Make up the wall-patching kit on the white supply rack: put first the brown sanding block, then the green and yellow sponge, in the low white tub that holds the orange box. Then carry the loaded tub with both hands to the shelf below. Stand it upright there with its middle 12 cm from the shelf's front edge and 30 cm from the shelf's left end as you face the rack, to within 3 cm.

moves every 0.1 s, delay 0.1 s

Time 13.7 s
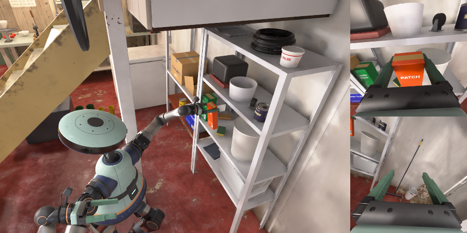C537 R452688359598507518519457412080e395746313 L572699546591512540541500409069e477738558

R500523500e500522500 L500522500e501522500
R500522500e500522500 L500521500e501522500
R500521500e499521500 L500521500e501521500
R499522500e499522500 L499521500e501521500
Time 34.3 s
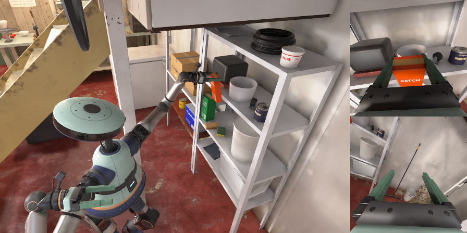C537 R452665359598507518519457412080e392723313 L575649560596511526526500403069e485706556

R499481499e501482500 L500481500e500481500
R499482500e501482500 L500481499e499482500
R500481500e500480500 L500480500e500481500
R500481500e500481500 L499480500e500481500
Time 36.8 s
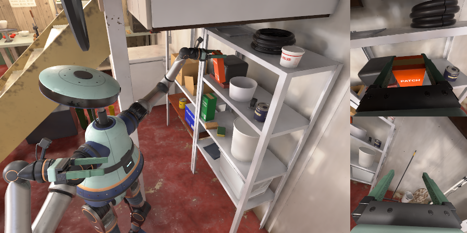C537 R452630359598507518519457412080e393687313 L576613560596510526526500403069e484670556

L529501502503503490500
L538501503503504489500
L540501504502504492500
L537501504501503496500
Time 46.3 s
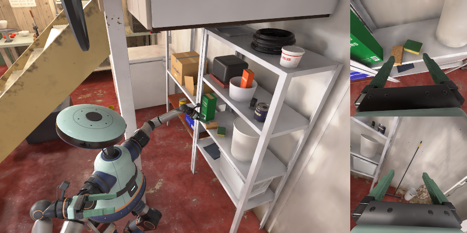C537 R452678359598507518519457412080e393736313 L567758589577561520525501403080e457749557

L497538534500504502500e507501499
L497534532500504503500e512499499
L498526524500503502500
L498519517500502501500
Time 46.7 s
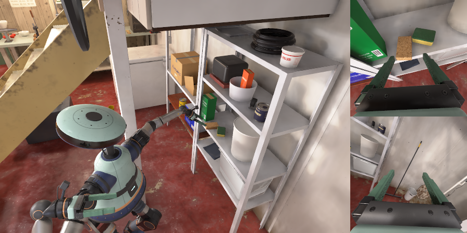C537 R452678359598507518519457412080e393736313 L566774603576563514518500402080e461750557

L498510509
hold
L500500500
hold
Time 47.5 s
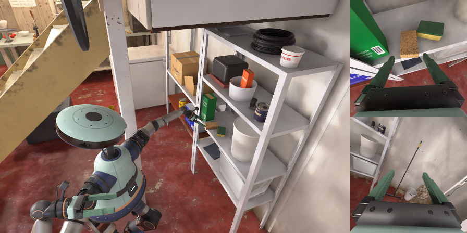C537 R452678359598507518519457412080e393736313 L567781608575565512515500401080e465748557

L516513501499502500500
L514513502e520490498
L512511501
L510510501
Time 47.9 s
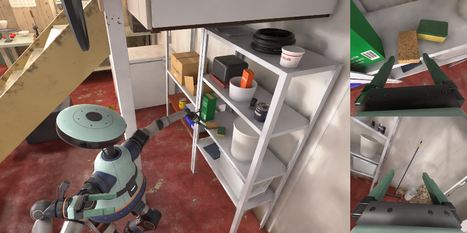C537 R452678359598507518519457412080e393736313 L574786609576565510514500401080e474745556

L509509501
L505505501
hold
hold
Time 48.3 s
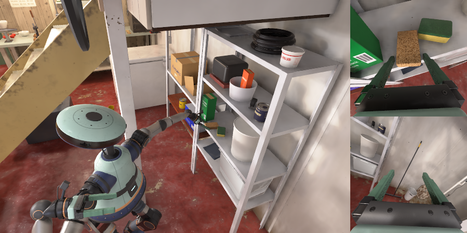C537 R452678359598507518519457412080e393736313 L577789609576565510514500401080e480744554

hold
L500501500500500500460
L500501500500500500460
L500500500500500500460
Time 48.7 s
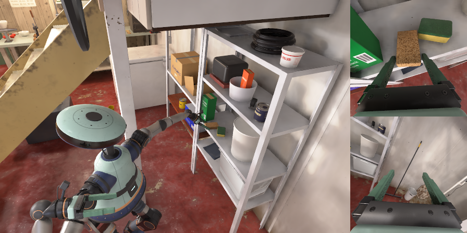C537 R452678359598507518519457412080e393736313 L576789609576565510514500401073e480744554

L500500500500500500460
L500500500500500500490
L500500500500500500490
L500500500500500500490
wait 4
L496490498
L492479495501500500500
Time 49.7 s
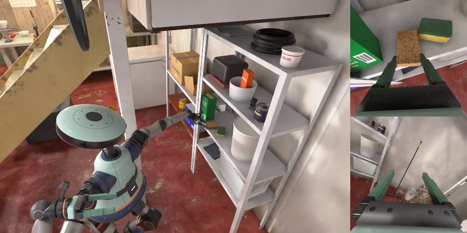C537 R452678359598507518519457412080e393736313 L576789609576565510514500401061e480744554

L490471487503501500500
L490470478506502500500e466503508
L489473468509502500500e464507505
L489475459512503500500e465507503
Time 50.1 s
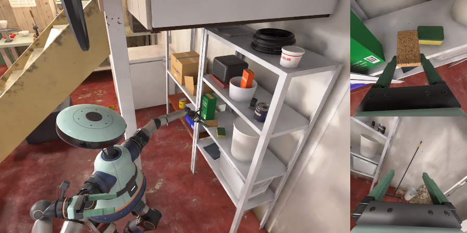C537 R452678359598507518519457412080e393736313 L573779604575565513513505401061e467744558

L490477455513504500500e471506501
L491477455513505500500e478504500
L492475456515507501500e485499501
L492472459518508503500e491494502
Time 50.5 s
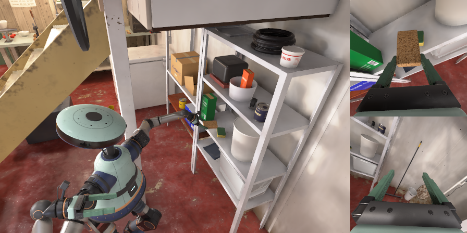C537 R452678359598507518519457412080e393736313 L568768585576561522508524403061e453746559

L493466462522511505500e497489504
L494461466524514506500e502485505
L496457472527517508500e508484505
L497456479529519509500
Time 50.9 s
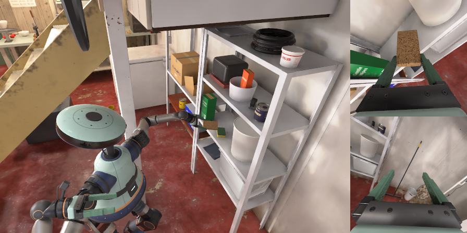C537 R452678359598507518519457412080e393736313 L564753569576558529491554416061e451742560

L498455484529520510500
L499455488529520510500
L500454490529520510500e517486502
L499455491529520510500e521487500
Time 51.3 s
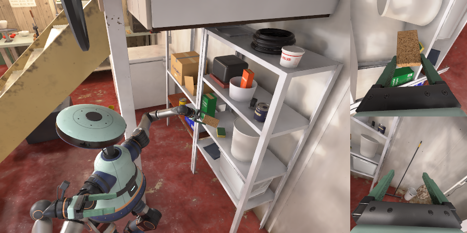C537 R452678359598507518519457412080e394736313 L563736562577556531464578448061e457733562

L499455491529520510500e522486499
L499458492527518510500e523486498
L500466493521514508500
L500477495515510505500
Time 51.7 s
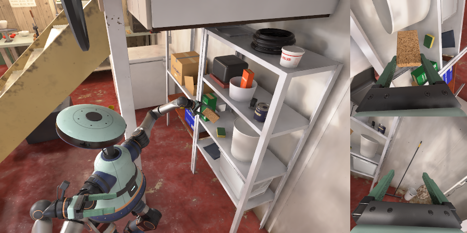C537 R452678359598507518519457412080e393736313 L563714557578555531441581504061e466727562

L500488498508505502500
L500496500503502501500
hold
hold
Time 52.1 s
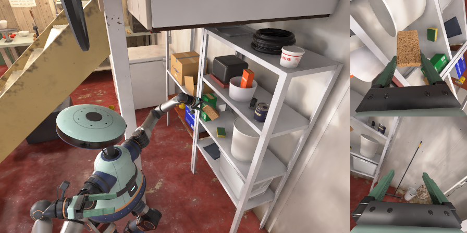C537 R452678359598507518519457412080e393736313 L563708555578555531438576522061e470725561

hold
R500497500e500497500 L500497500e499498500
R500492500e500492500 L500492500e499493500
R500487500e501487500 L500487500e499487500
R500482500e500482500 L500482500e500483500
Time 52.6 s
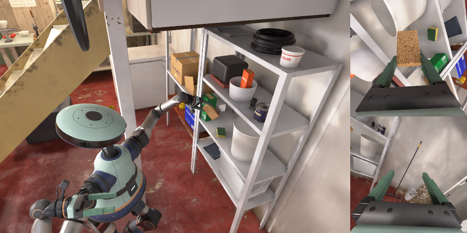C537 R452677359598507518519457412080e393734313 L563707555578554531439576522061e470723561

R500478500e498477500 L500477500e501480500
R500474500e495474500 L500474500e503478499
R500475500e497475500 L500476500e502478500
R500478500e501479500 L500478500e499479500
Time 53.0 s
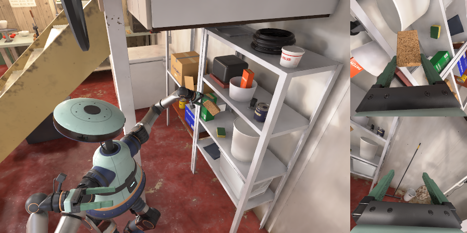C537 R452667359598507518519457412080e392724313 L563696555578554531439576522061e471715561

R500479500e501479500 L500479500e499479500
R500478500e500478500 L500478500e499478500
R500478500e500479500 L499479500e499479500
R500479500e501479500 L500479500e498479500
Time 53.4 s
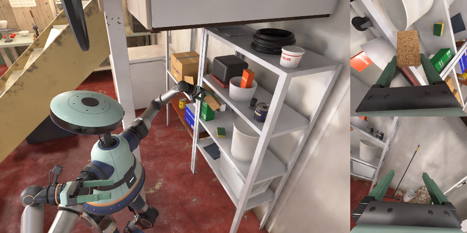C537 R452657359598507518519457412080e392714313 L563686555578555531438576522061e471705561

R500480500e501480500 L500479500e499479500
R500479500e501479500 L500479500e500479500
R500478500e500478500 L500477500e500478500
R500479500e500479500 L500478500e499479500
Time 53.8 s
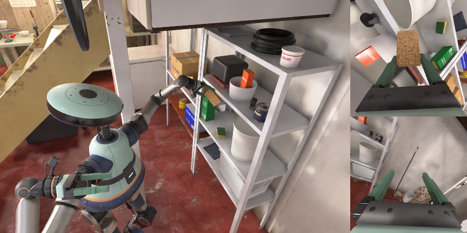C537 R452647359598507518519457412080e392705313 L563677555578555531438576522061e471695561

R500480500e500480500 L500480500e499480500
R500478500e500478500 L500479500500500499500e500480500
R500478500e500478500 L500478500e500479500
R500479500e500479500 L500478500e500478500
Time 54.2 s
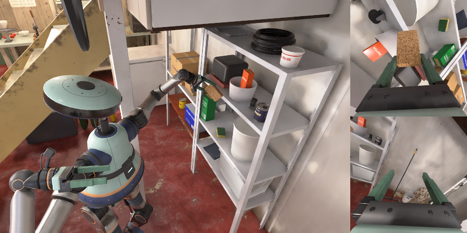C537 R452639359598507518519457412080e392695313 L563669555578554531439576522061e471686561

R500483500e502483500 L500483500e499480500
R500487500e506488500 L500488500e496483501
R500492500e505493500 L500492500e497489501
hold
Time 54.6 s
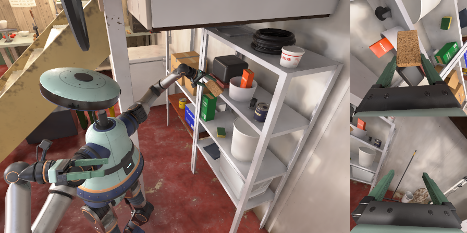C537 R452630359598507518519457412080e393688313 L563660555578554531439576522061e470678561

hold
hold
hold
L504493501508504502500
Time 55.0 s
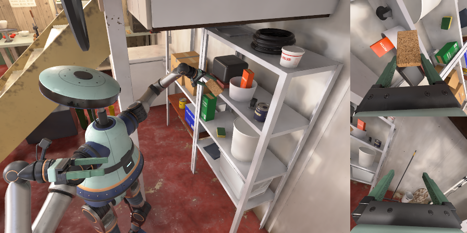C537 R452630359598507518519457412080e393687313 L563659555578554531439576522061e470677561

L509486503516509504500
L514480504524513506500
L517476505529516507500
L518473506532518508500
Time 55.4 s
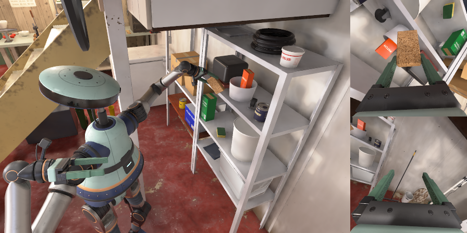C537 R452630359598507518519457412080e393687313 L566654557579552532439566545061e474674560

L518473506532518508500
L518472506533518507500
L517475505530517507500
L514479504525514506500
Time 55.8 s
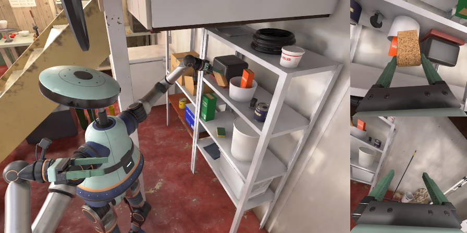C537 R452630359598507518519457412080e393687313 L574643559583545533452527583061e482670557

L510485502518510504500
L505492501509505502500
L501497501503501500500
hold
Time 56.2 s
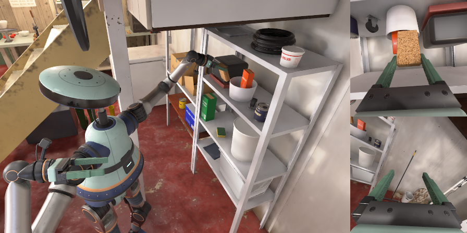C537 R452630359598507518519457412080e393687313 L579636560585543531465500594061e487668555

hold
L512502500500501501500
L525503501
L534503501500501501500e515490489
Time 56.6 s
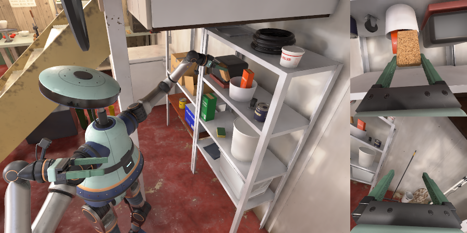C537 R452630359598507518519457412080e393687313 L581636560585542531466500594061e488667554

L537504502
L535506503499501501500
L531512502498502504500
L522516502498502506500
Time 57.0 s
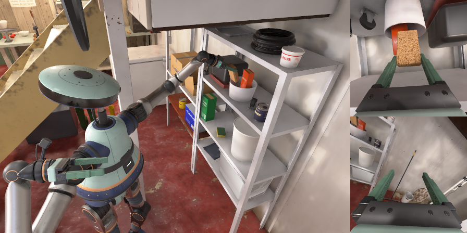C537 R452630359598507518519457412080e394687313 L596638561585544530467500594061e496663549

L513520502498501508500
L508523502497501508500
L507524501497501509500
L507523502498501509500
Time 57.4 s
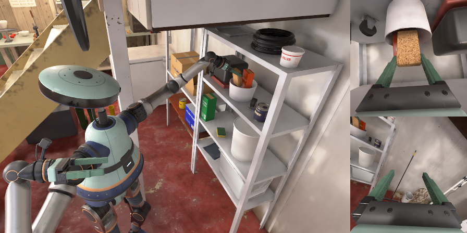C537 R452630359598507518519457412080e394687313 L603647562580554525469500595061e501661544

L506523501498501508500
L505522501497500507500
L505521501498500507500
L505519500498500506500
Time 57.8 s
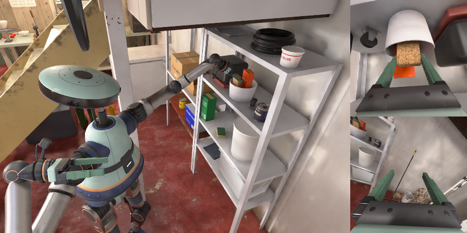C537 R452630359598507518519457412080e394687313 L606657563573565522470500596061e504659540

L505517500498500505500e503491494
L504513500499501504500e499487497
L501508501499501503500e498489498
L502508498499501502500e499490499
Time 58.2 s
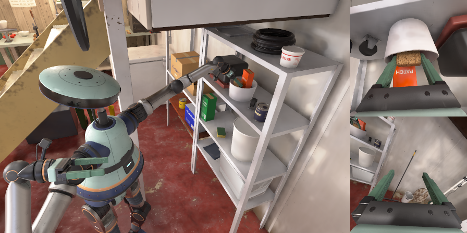C537 R452630359598507518519457412080e394687313 L608664563567571521471500596061e506656537

L503508497500501502500e499487498
L501506501500500502500e497485497
L499503504499499501500e498490498
hold
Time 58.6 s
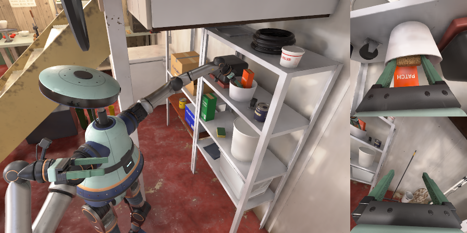C537 R452630359598507518519457412080e394687313 L609667562565573519472500596061e505650536

hold
hold
L500502500501500500510
R500500500 L500502500501500501508
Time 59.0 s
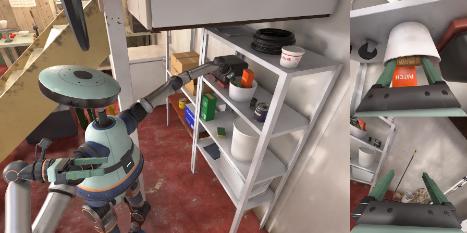C537 R452630359598507518519457412080e394687313 L609667563565573519471500596061e505649536

L500502501500500501500
hold
hold
hold
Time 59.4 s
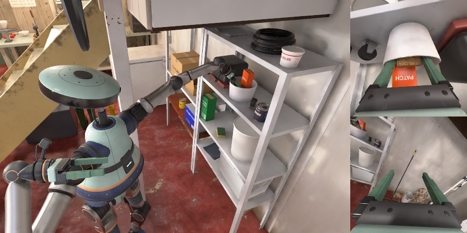C537 R452630359598507518519457412080e394687313 L609668563565574519471500596069e505650536

hold
L495490498
L488480496
L483475494499499499500
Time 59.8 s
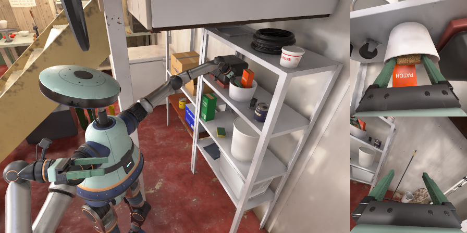C537 R452630359598507518519457412080e394687313 L607665563565574519471500596069e505649536

L480476493497496497500
L477481491492490493500
L475488490486483488500
L473494488482478484500
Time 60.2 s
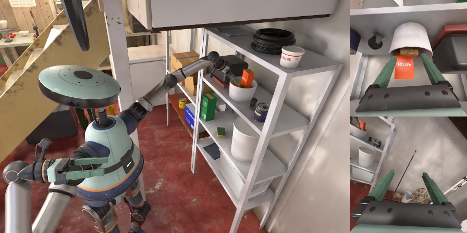C537 R452630359598507518519457412080e394687313 L598655559568570521461511592069e497650544

L472498487479475483500
L473500488477474482500
L476501489476474482500
L480503491476474482500
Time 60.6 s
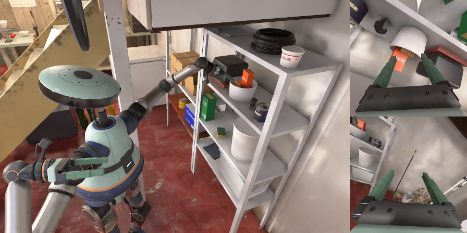C537 R452630359598507518519457412080e394687313 L587654555575560527441544567069e488664553

L484504492475475483500
L488506492474475483500
L492507493473476484500
L496509494473477484500
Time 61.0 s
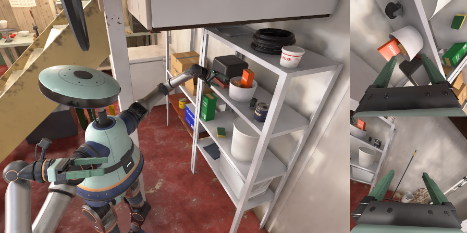C537 R452630359598507518519457412080e394687313 L579656551578550538442580513069e485672556

L498509495473477484500
L498510495472477484500
L499509495472477484500
L499509495472477484500
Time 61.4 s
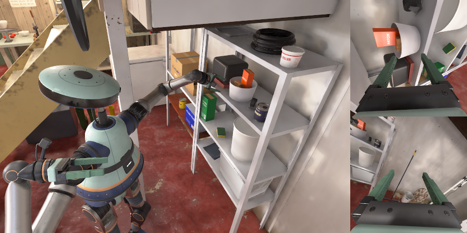C537 R452630359598507518519457412080e394687313 L578660549575549545467586461069e485672556

L498510495472478483500
L498510495472477483500
L498510495473477484500
L498510494473478484500
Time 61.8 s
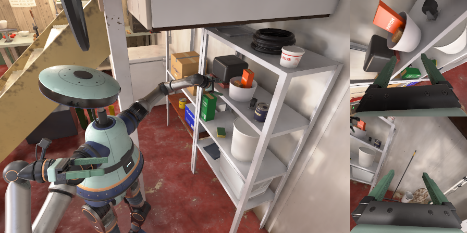C537 R452630359598507518519457412080e394687313 L577664546570550550508565424069e486670555

L498510494472478484500
L498510495472477484500
L498510495474478485500
L499508495478482487500
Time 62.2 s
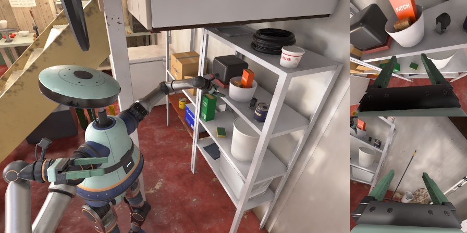C537 R452630359598507518519457412080e394687313 L576669544565555552548524415069e488668554

L499505497484486490500
L499503498491492494500
L500502499496497498500
hold
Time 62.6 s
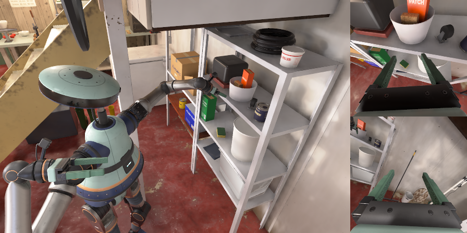C537 R452630359598507518519457412080e394687313 L576671542563557552563500423069e489667554

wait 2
R500501500 L500501500
R500505500e499505500 L500505500e499504500
R500510500e498510500 L500510500e499510500
R500514500e498514500 L500514500e500515500
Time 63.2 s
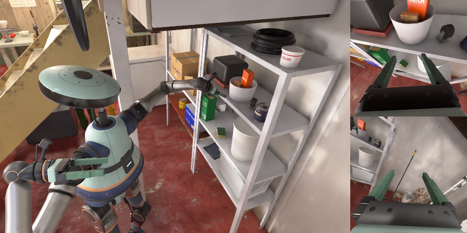C537 R452631359598507518519457412080e394688313 L576672543563558552564500423069e489668554

R500517500e499518500 L500517500e500518500
R500522500e502522500 L500521500e499520501
R500526500e505526501 L500526500e498523501
R500525500e504525500 L500525500e499523501
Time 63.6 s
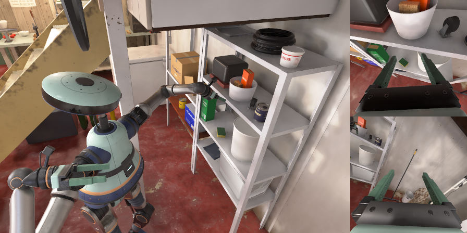C537 R452639359598507518519457412080e394696313 L576680543563558552564500423069e489676554

R500522500e501522500 L500523500e499522500
R500520500e499520500 L500520500e500521500
R500520500e499520500 L500520500e500520500
R500520500e499519500 L500519500e500520500
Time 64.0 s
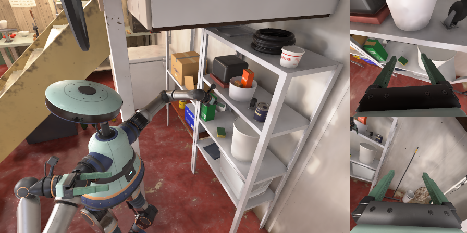C537 R452649359598507518519457412080e395707313 L576691543563558552564500423069e488686554

R500520500e500520500 L500520500e500520500
R500520500e500520500 L500520500e500520500
R500520500e501520500 L500520500e500520500
R500520500e500520500 L500520500e500520500
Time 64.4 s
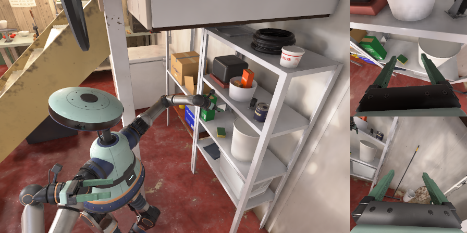C537 R452658359598507518519457412080e395716313 L576699543563558552564500423069e488694554

R500519500e499519500 L500518500e500519500
R500519500e499519500 L500518500e500519500
R500519500e499518500 L500519500e500519500
R500519500e500519500 L500520500e500519500
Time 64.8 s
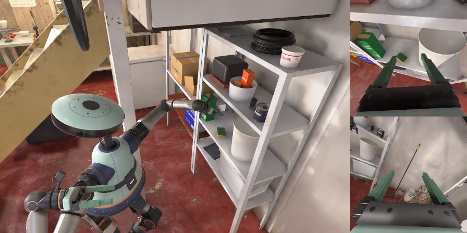C537 R452667359598507518519457412080e395724313 L576708543563558552564500423069e488703554

R500519500e500519500 L500519500e500519500
R500518500e499518500 L500518500e500518500
R500519500e500519500 L500518500e500519500
R500519500e501519500 L500519500e500520500
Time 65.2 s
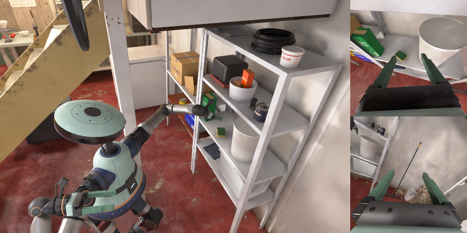C537 R452675359598507518519457412080e395733313 L576716543563558552564500423069e488711554

R500519500e500519500 L500519500e500519500
R500518500e499518500 L500519500e500518500
R500517500e499517500 L500517500e500518500
R500518500e500518500 L500518500e500518500
